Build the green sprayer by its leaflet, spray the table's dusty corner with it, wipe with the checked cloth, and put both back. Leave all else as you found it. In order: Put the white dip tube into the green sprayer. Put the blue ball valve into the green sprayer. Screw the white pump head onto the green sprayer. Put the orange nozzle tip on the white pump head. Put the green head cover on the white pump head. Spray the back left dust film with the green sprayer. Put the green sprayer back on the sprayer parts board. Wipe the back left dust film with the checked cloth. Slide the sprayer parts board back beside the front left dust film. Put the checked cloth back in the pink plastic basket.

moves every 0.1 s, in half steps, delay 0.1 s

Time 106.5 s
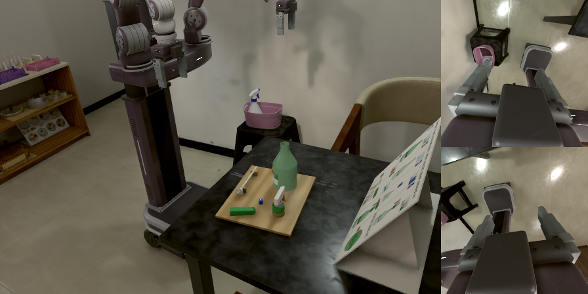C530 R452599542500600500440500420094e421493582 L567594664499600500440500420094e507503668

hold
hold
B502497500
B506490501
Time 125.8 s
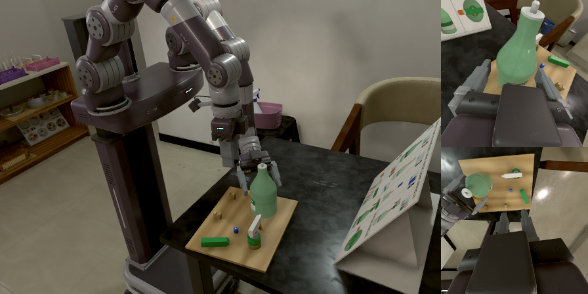C530 R496619439500600500465500406028e455513467 L518666467514537408401499484094e502576530

L505506466
hold
hold
L497496503501500499460
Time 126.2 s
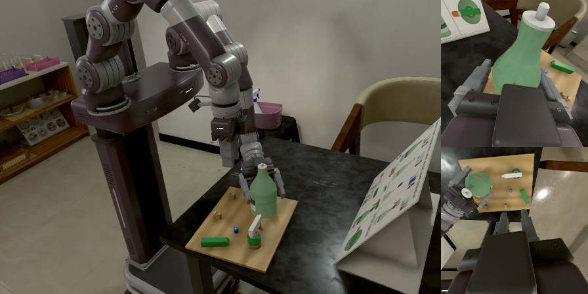C530 R496619439500600500465500406028e455513467 L519668461514537408401499484094e501579527

L499498501501500499460
L500498500500500500460
L500498500500500500490
L500498500500500500490
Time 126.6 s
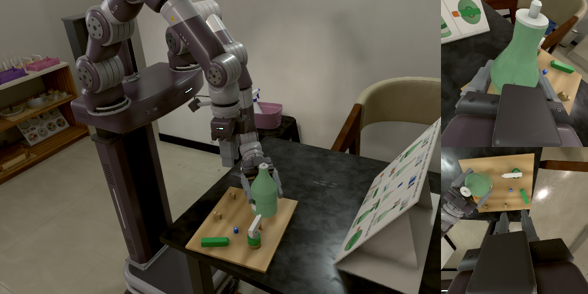C530 R496619439500600500465500406028e455513467 L519668461515538409401500484082e501578526

L499498501500500500490
hold
hold
hold
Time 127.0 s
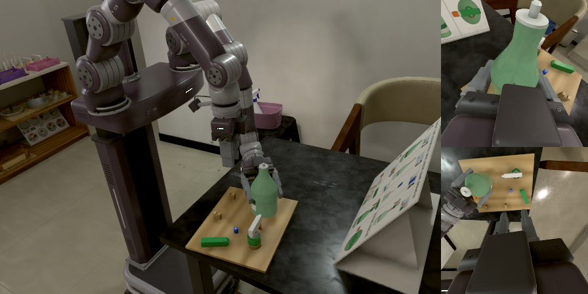C530 R496619439500600500465500406028e455513467 L519668461515538409401500484082e501578526

hold
hold
hold
hold
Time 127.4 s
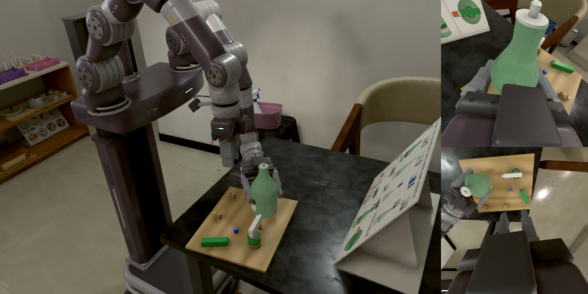C530 R496619439500600500465500406028e455513467 L519668461515538409401500484082e501578526

hold
R499548507500492500500 L499476501
R497598511500484500500 L499458504
R496620513500480500500 L506456520
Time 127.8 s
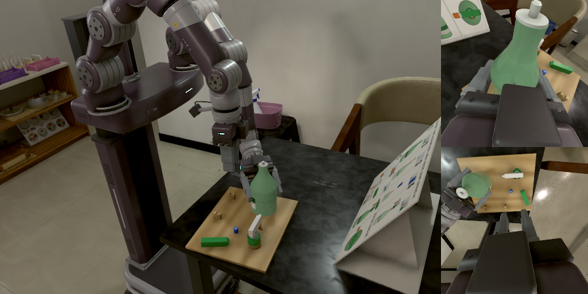C530 R496626440499600500469500405028e456515467 L519665461515538409401500484082e501577526

R496620513500482497500 L510466544497500500500
R497620514500482497500 L519478572
R496618516499482499500 L525492592
R496620516499480499500 L526498602
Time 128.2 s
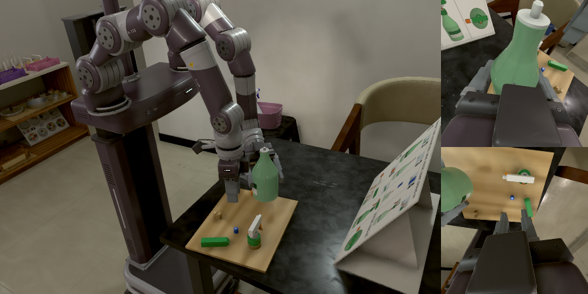C530 R495652442500600501482501402028e466531461 L522659472515538409401500484082e504569532

R497610514499482499500 L525498600
R497570509 L522506586
R497526503500496497500 L518516568
L510532541
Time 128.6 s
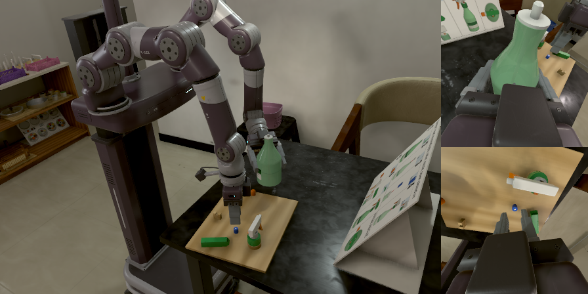C530 R495671444499600500491500400028e472548459 L527661491515538408401500484082e513569546

L502542516
L499540504
L499528501
L499514501
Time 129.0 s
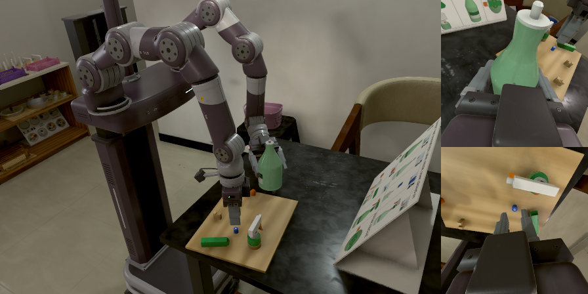C530 R495671444500600500492500400028e472548458 L528669495514537408401500484082e516578550

R497498503
hold
hold
R500514500
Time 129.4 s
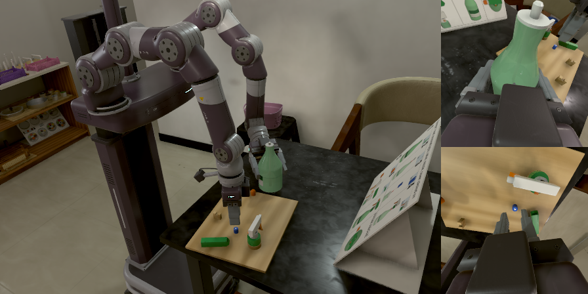C530 R495671444500600500492500400028e472548458 L528670495515537408401501484082e516580550

R497528500
R497532500
R499530499
R499530501
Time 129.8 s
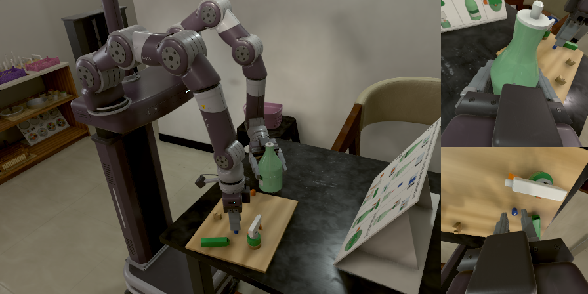C530 R495676444500600501492501400028e473553458 L528670495515537408401501484082e516580550

R499526501
R499514501
hold
R499498501
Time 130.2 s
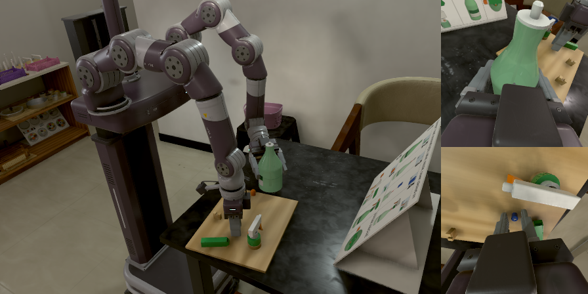C530 R495681444500600500492500400028e474558457 L528670495515537408401501484082e516580550

R499498501499500501472
hold
R499498501500500500500
hold
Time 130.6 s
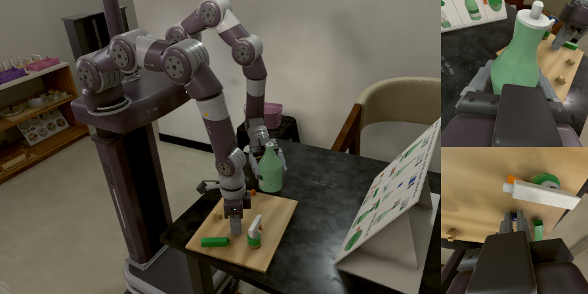C530 R495681444500600500492500400013e474558458 L528670495515537408401501484082e516580550

hold
hold
R503472506500498500500
R510444518500494500500
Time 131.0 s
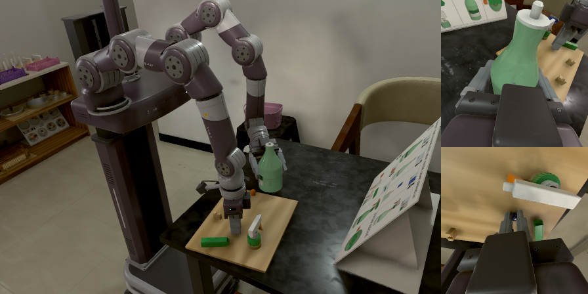C530 R495681444500600500492500400013e474558457 L528670495515537408401501484082e516580550

R527424549500486500500
R543416579500476500500
R555410593500472500500
R555412596501472501500
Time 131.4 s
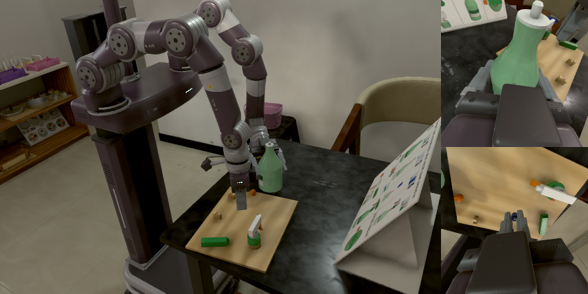C530 R502665455500600499504499400013e475545466 L528670495515537408401501484082e516580550

R555412596501472501500
R555414596501472501500
R556418597503474500500
R559426600503474500500
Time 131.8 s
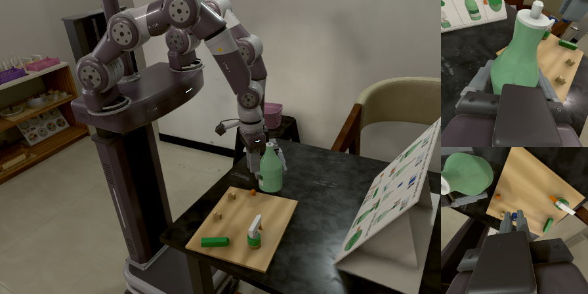C530 R514646475500600499524499403013e475532483 L528670495515537408401500484082e516580550

R560452607501472501500
R562476608501474501500
R540492573501484499500
R516498530
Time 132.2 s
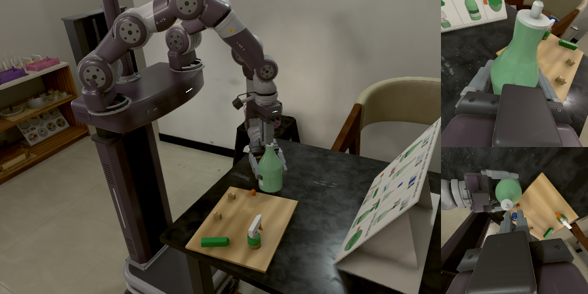C530 R526638497499600499541500409013e477530496 L528670495515537408401500484082e516580550

R501498504501498499500
hold
hold
hold
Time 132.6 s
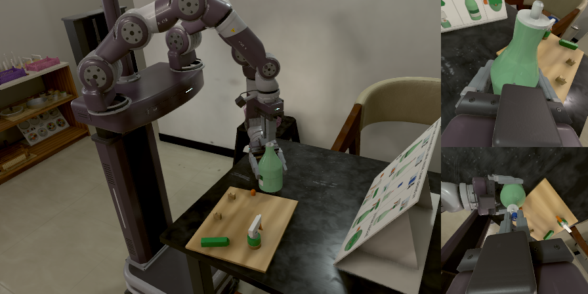C530 R527638498500600500543500410013e477531498 L528670495515537408401501484082e516580550

hold
R496500499
hold
hold
